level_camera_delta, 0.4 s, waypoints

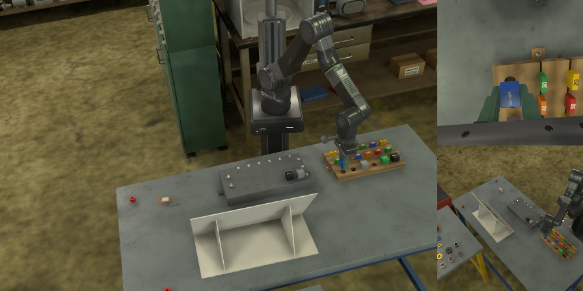R 379 1337 1426, 0 100 0, -22 0 98, 27. Base. Camera 1406, -6 64 76, 100 9 0

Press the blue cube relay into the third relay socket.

R450450490500500500473 B500500500
